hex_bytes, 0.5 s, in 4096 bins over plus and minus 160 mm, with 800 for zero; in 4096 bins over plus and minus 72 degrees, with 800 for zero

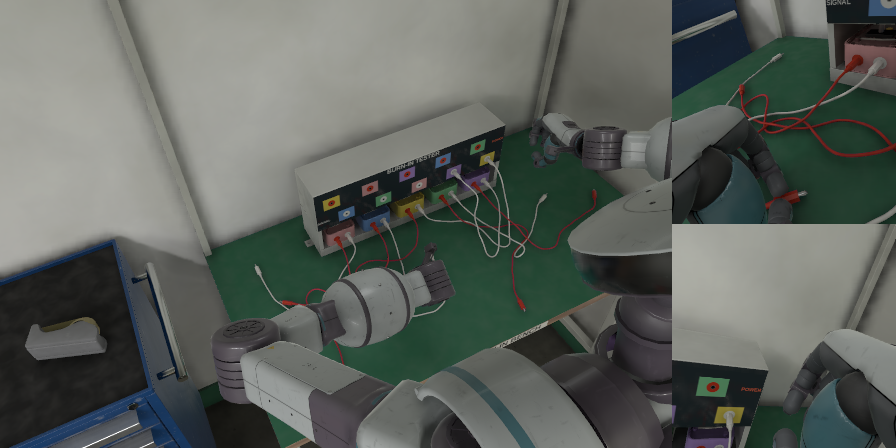R 423 946 1103, -27 90 34, 6 -34 94, 7, tips 24 39 133, 26 78 135, 9 55 93. L 28 1190 832, 6 95 29, 99 -3 -12, 0, tips 24 -45 133, 27 -68 135, 9 -55 79. Base. Camera 1190, -6 73 68, 100 8 0

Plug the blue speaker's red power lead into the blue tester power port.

800800800800800800F048008008008008008008008008008D585B6EA7FB8057E1FFF800800800800800800800800800800800800
